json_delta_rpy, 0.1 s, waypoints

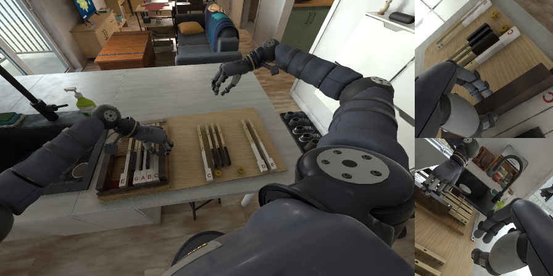R 520 -372 1130, 15 40 -90, 33 84 43, 15, tips 15 32 124, 24 61 126, 6 62 125, -10 40 66, -22 39 60. L 480 -72 994, -4 -3 -100, 40 92 -4, 20, tips 16 -30 124, 24 -65 125, 6 -65 125, -10 -43 56, -22 -42 51. Base. Camera 113 -42 1498, 51 -34 -79, -55 -83 0

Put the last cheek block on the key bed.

{"right": {"position": {"x": 0.2, "y": -0.1, "z": -0.4}, "thumb": {"thumb_x": -0.4, "thumb_y": 0.0, "thumb_z": 0.5}, "index": {"index_x": 0.0, "index_y": 0.1, "index_z": 0.0}, "middle": {"middle_x": 0.0, "middle_y": 0.1, "middle_z": 0.0}, "ring": {"ring_x": 0.0, "ring_y": 0.0, "ring_z": -0.8}, "little": {"little_x": 0.5, "little_y": 0.5, "little_z": -0.4}}, "left": {"position": {"x": 0.3, "y": -0.4, "z": 0.8}, "rotation": {"roll": 0.3, "pitch": 0.4, "yaw": 0.6}, "grip": 0.05, "thumb": {"thumb_x": 2.5, "thumb_y": -20.7, "thumb_z": -7.5}, "index": {"index_x": -1.6, "index_y": 9.7, "index_z": -2.9}, "middle": {"middle_x": -0.3, "middle_y": 9.5, "middle_z": -4.2}, "ring": {"ring_x": -0.1, "ring_y": -0.2, "ring_z": -0.1}, "little": {"little_x": 0.7, "little_y": 0.8, "little_z": 0.7}}, "base": {"forward": 0.0, "left": 0.0, "turn_left": 0.1}}
